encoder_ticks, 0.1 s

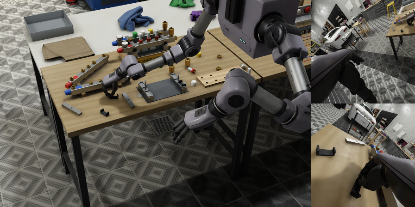R joints 5 21 67 4 -35 26, 490 -495 25, 6 -3 -100, 92 -40 7, 0, tips 15 39 124, 21 54 125, 5 54 125, -11 40 61, -27 38 56. L joints 23 63 119 80 -86 -3, 480 400 458, 0 0 -100, -82 57 0, 96, tips 15 12 123, 26 -105 124, 5 -106 125, -16 -106 122, -40 -102 103. Torso joints 704. Base. Camera 984 1223 1335, -32 -72 -61, -91 41 -1
2102,2290,2812,2097,1651,2344,0,15,39,124,21,54,125,5,54,125,-11,40,61,-27,38,56,2310,2761,3400,2960,1068,2010,96,15,12,123,26,-105,124,5,-106,125,-16,-106,122,-40,-102,103,704,0,0,2048

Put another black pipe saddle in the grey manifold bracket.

2079,2298,2864,2076,1608,2387,0,17,55,118,20,45,122,5,46,121,-11,40,59,-27,38,55,2308,2762,3401,2960,1069,2010,96,15,12,123,26,-105,124,5,-106,125,-16,-106,122,-40,-102,103,704,0,0,2048
